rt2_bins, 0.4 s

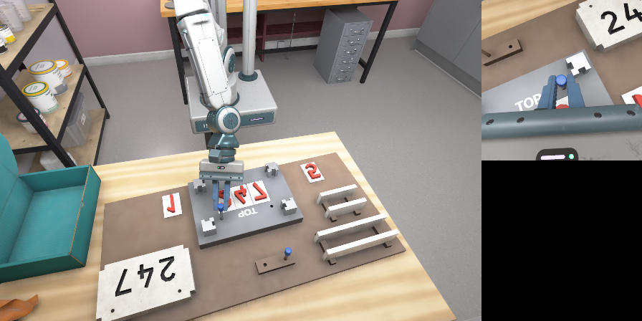R 592 -73 108, 62 -17 -76, -26 -97 0, 14. Base. Camera 953 -95 702, -64 13 -76, 20 98 0

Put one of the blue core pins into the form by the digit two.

0 128 128 121 128 128 128 255 128 128 128
